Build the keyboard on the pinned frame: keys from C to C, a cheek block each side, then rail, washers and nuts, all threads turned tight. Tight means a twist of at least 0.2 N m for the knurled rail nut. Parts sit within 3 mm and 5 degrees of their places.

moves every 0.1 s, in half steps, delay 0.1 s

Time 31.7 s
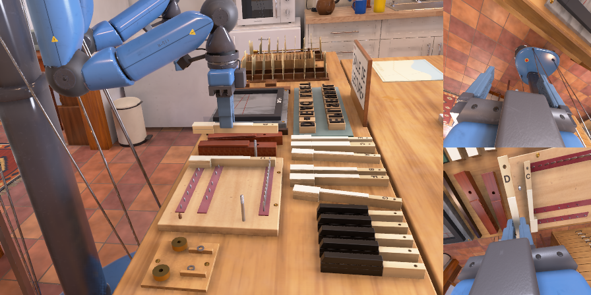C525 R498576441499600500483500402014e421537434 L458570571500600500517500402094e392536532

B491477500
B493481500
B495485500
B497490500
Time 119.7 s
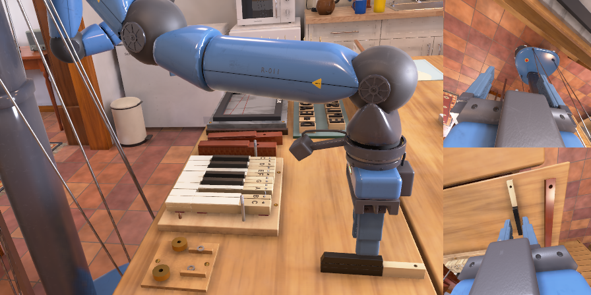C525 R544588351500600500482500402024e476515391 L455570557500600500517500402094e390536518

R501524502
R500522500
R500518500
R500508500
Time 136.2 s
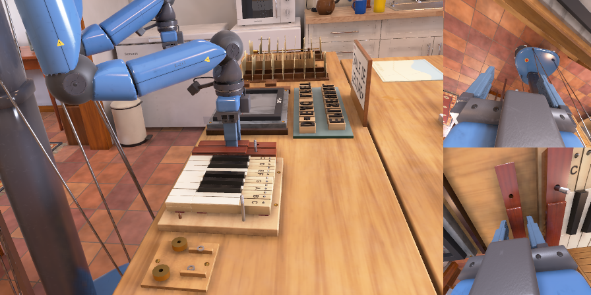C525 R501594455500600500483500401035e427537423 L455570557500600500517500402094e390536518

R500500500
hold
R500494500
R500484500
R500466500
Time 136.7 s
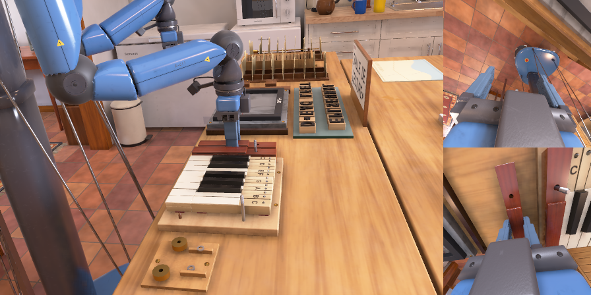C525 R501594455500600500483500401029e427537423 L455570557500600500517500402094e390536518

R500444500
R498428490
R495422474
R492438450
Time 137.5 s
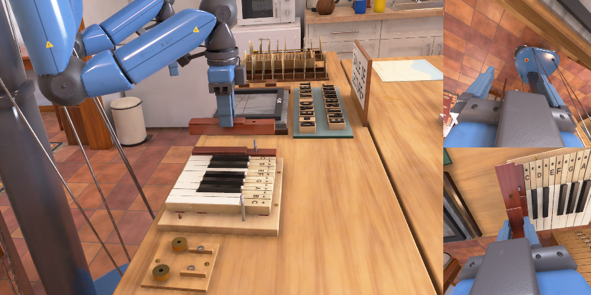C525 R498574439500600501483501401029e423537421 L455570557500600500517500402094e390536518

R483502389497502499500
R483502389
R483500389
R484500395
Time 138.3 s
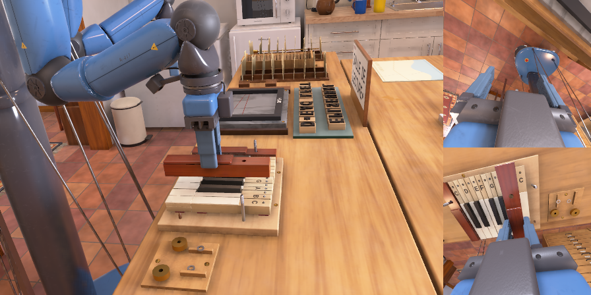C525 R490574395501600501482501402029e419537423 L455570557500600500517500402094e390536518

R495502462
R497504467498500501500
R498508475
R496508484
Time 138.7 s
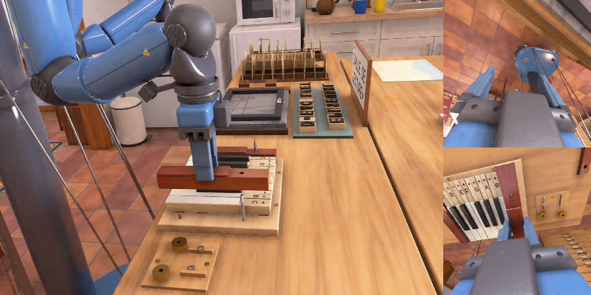C525 R489574386500600500482500402029e421537422 L455570557500600500517500402094e390536518

hold
hold
hold
hold
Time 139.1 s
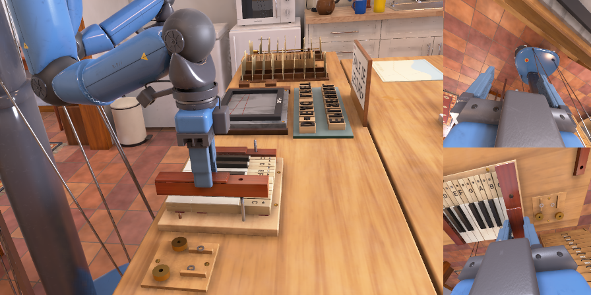C525 R489576384500600500482500402029e421537422 L455570557500600500517500402094e390536518

R500502500
R500508500
R500512500
R500512500
R500514500
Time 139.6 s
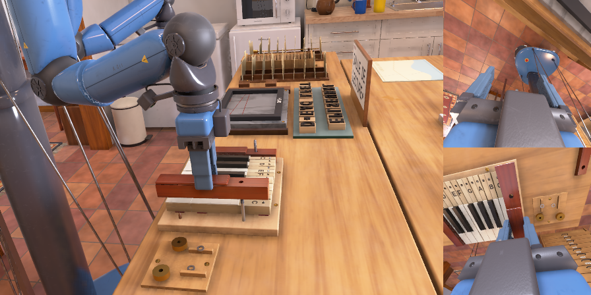C525 R489577384500600500482500402029e421537422 L455570557500600500517500402094e390536518

R500516500
R500520500
R500522500
R500524500
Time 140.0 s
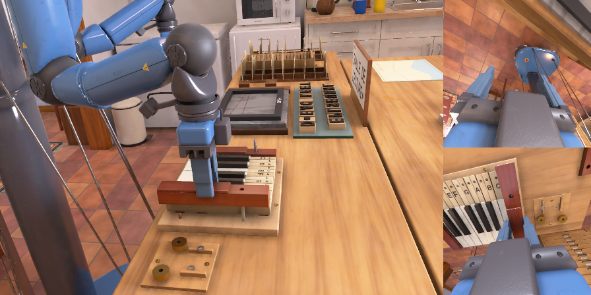C525 R489581384500600500482500402029e420537423 L455570557500600500517500402094e390536518

R500522500
R498522501
R500522500
R500520500
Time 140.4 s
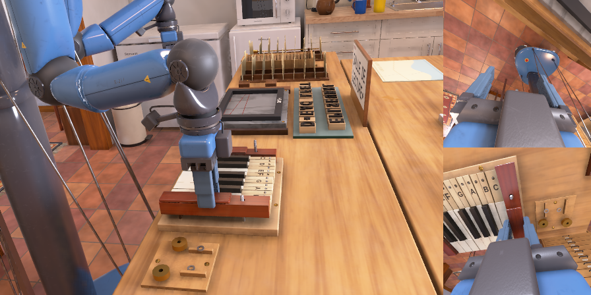C525 R489586384500600500482500402029e419537423 L455570557500600500517500402094e390536518

R500516500
hold
R500502500
hold
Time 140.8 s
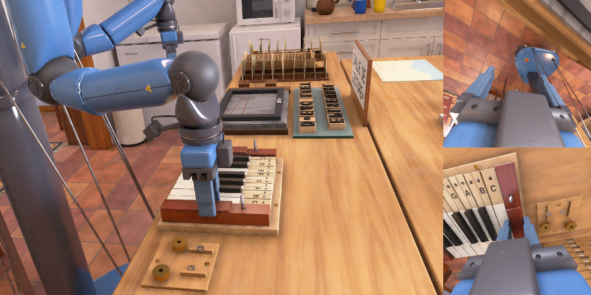C525 R489590384500600500482500402029e419537423 L455570557500600500517500402094e390536518

hold
R500500500500500500510
R500500500500502500505
hold
R500500500500500500500
hold
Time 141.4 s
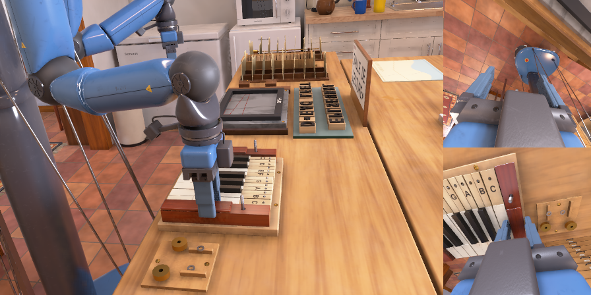C525 R489590384500600500482500402034e419537423 L455570557500600500517500402094e390536518

hold
R500494500
R500484500
R502470495
R506456487
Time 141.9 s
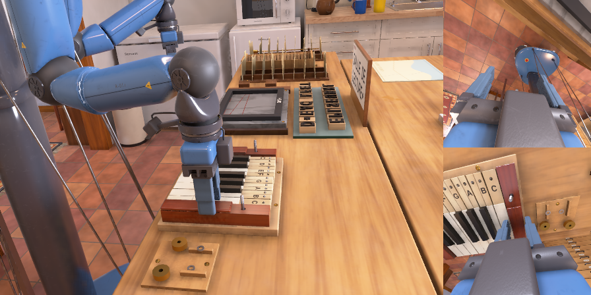C525 R489588384500600500482500402034e419537423 L455570557500600500517500402094e390536518

R518456472
R532468452
R542484434
R551494422
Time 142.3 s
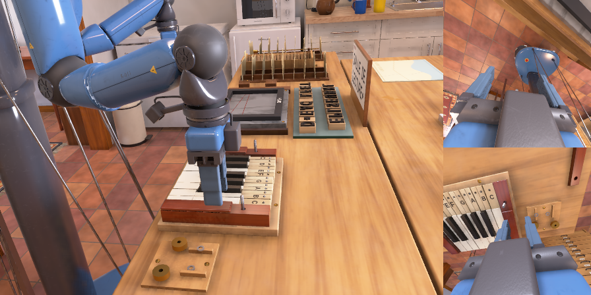C525 R494580376500600500482500402034e426537419 L455570557500600500517500402094e390536518

R554498415
R555500412
R554500413
R552498415
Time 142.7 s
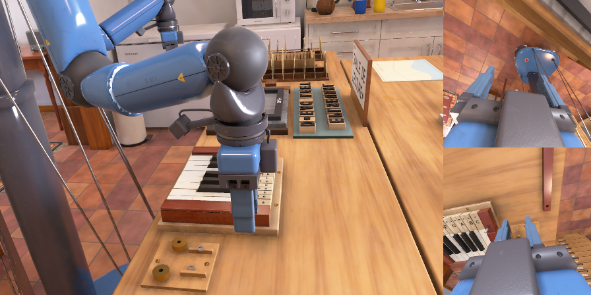C525 R505580357500600500482500402034e441535407 L455570557500600500517500402094e390536518

R551504418
R551516422
R541532436
R527546456
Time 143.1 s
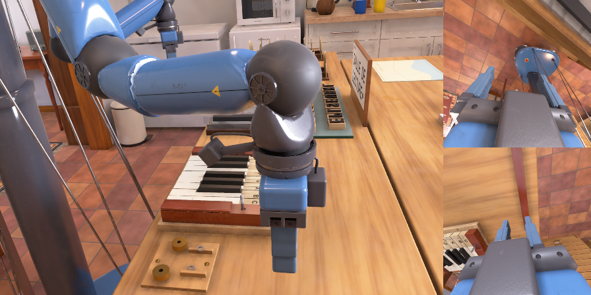C525 R516582339500600500482500402034e455527393 L455570557500600500517500402094e390536518

R515546477
R505534492
R500518500
R499508503
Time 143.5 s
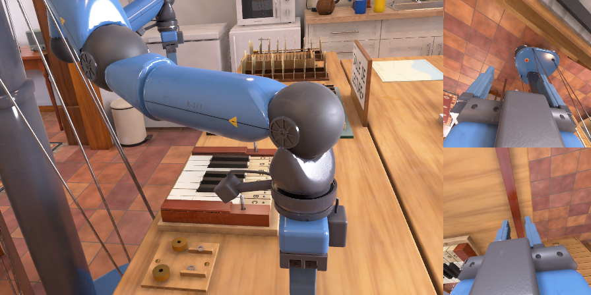C525 R519591335500600500482500402034e460523388 L455570557500600500517500402094e390536518

hold
hold
hold
R500508500
R498516501
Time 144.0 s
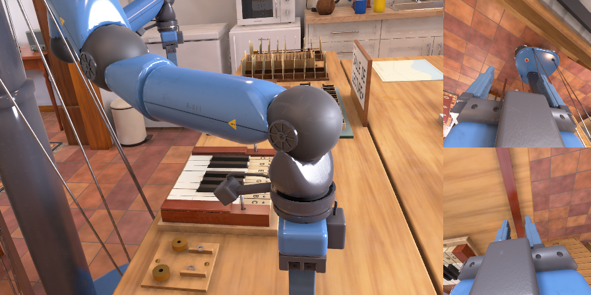C525 R519591335500600500482500402034e460523388 L455570557500600500517500402094e390536518

R498520501
R500522500
R500520500
R500516500500500500479
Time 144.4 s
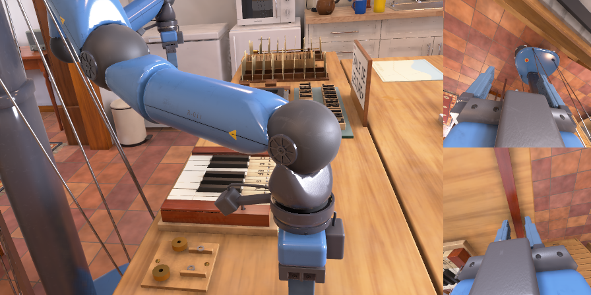C525 R519596335500600500482500402034e460523388 L455570557500600500517500402094e390536518

R500508500
hold
hold
hold
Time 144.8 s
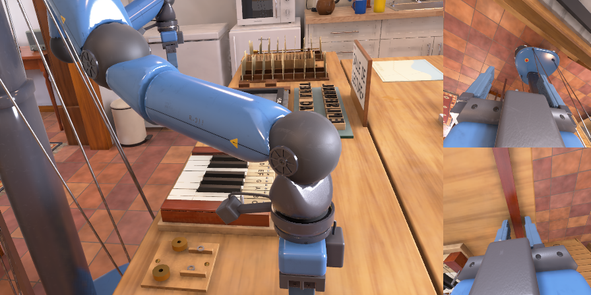C525 R519598335500600500482500402028e461522387 L455570557500600500517500402094e390536518

hold
R500498500
R500490500
R500476500
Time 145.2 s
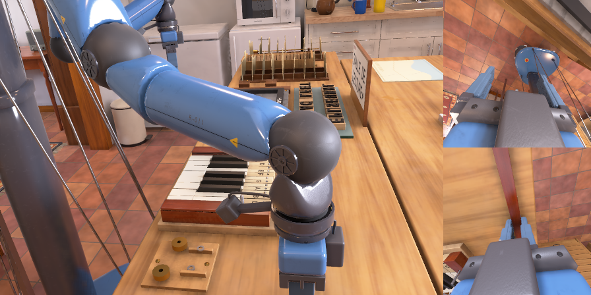C525 R519598335500600500482500402019e461522387 L455570557500600500517500402094e390536518

R500454500
R499436503
R495428517500506500500
R494428536500514500500
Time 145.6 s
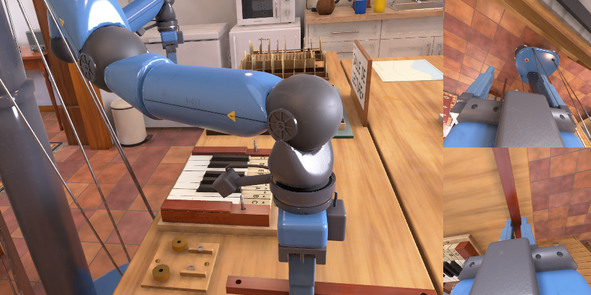C525 R519587335500600500481500402019e460523388 L455570557500600500517500402094e390536518

R493450562500532500500
R490476584502550499500
R485494601503558501500
R485498607503560501500
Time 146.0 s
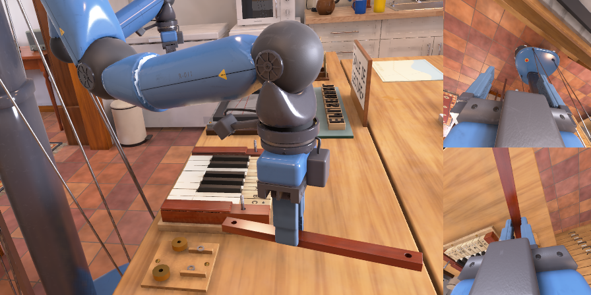C525 R517578350501600500455500411019e454528397 L455570557500600500517500402094e390536518

R484500610502560499500
R484502610502558499500
R484502610502558499500
R486500609503560501500
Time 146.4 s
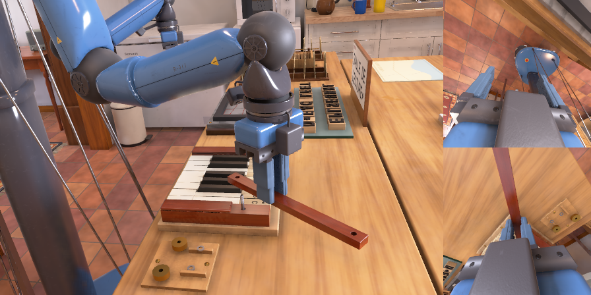C525 R514578374501600500420500439019e445534409 L455570557500600500517500402094e390536518

R486500609503560501500
R487502607500558500500
R488502596500552500500
R489500582502546499500
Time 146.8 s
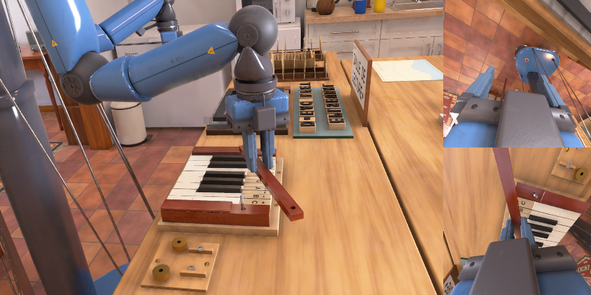C525 R511578398500600499402500479019e437536417 L455570557500600500517500402094e390536518

R491500565502534499500
R494502547502522499500
R495502538502518499500
R495504534502518499500
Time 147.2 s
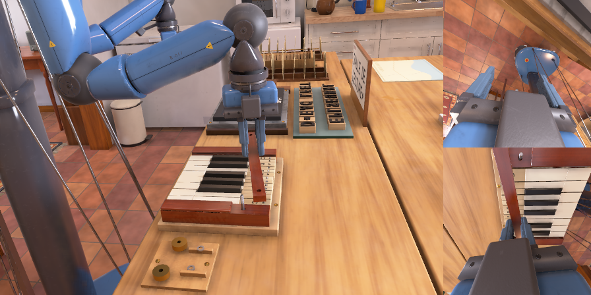C525 R510578411501600500400501503019e432537420 L455570557500600500517500402094e390536518

R498506529500520500500
R499508520500520500500
R500504511500512500500
hold
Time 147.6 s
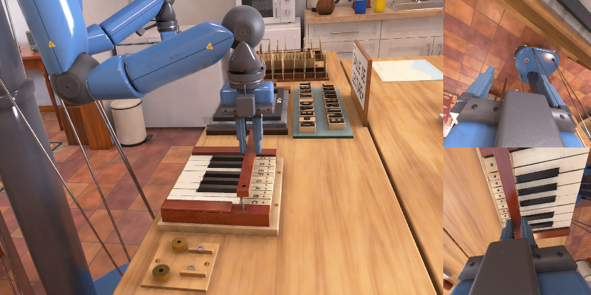C525 R509579416501600500401501517019e431537420 L455570557500600500517500402094e390536518

hold
hold
R499504498
R499508498501502502500
R498510501
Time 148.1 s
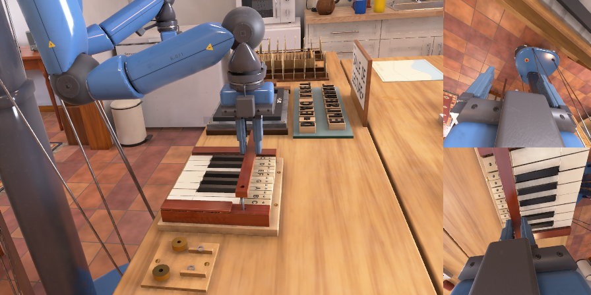C525 R509580416501600500402501518019e431537420 L455570557500600500517500402094e390536518

R500512500
R500514500
R499514498
R498518501
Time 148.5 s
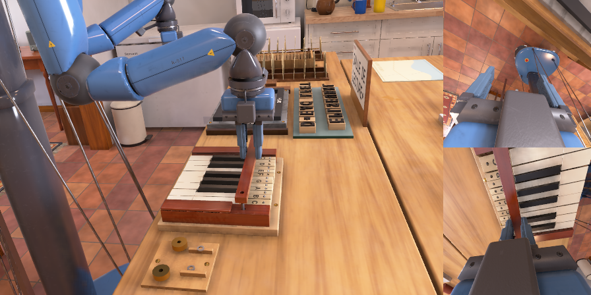C525 R509583416500600501402500518019e431537420 L455570557500600500517500402094e390536518

R498522501
R500520500
R500516500
hold
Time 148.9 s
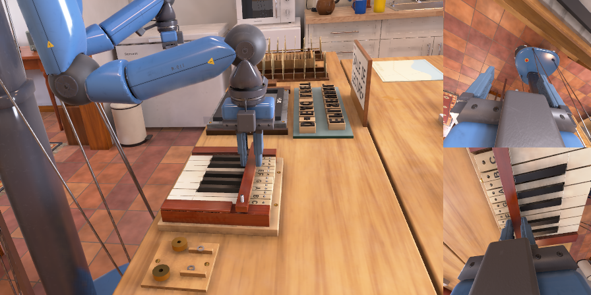C525 R509587416500600501402500518019e430537420 L455570557500600500517500402094e390536518

R500502500
hold
hold
R500500500500500500510
R500500500500500500506
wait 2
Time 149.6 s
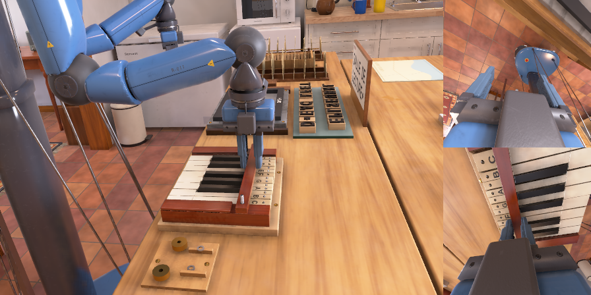C525 R509588416500600501402500518023e430537420 L455570557500600500517500402094e390536518

hold
hold
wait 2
R500494500
R500486500
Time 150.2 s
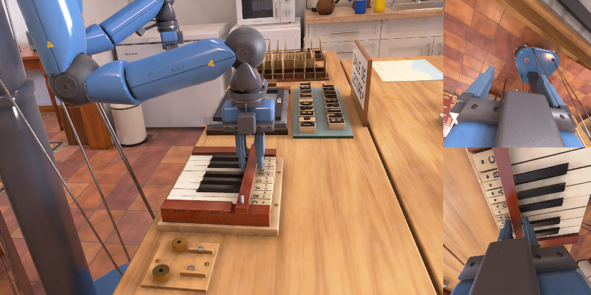C525 R509588416500600500402500518025e430537420 L455570557500600500517500402094e390536518

R497476492500494500500
R491464482500486500500
R484464467500476500497
R476478451500466500500
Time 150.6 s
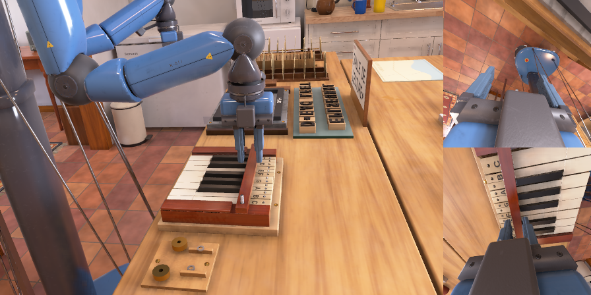C525 R508583414500600501401500513025e430537420 L455570557500600500517500402094e390536518

R471492436500454500500
R467498425498446501500
R462498418498440501500
R457500411498434501500
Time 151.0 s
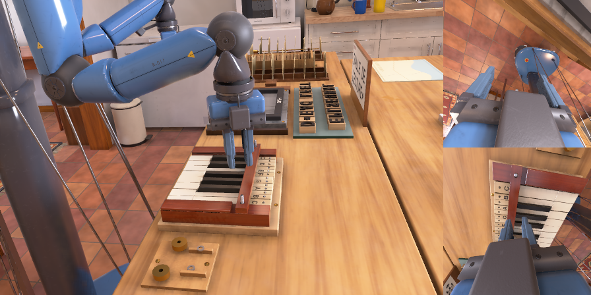C525 R502580401500600501402500481022e426537420 L455570557500600500517500402094e390536518

R457500409498432501500
R459500409498432501500
R460506412498432501500
R461516416498432501500
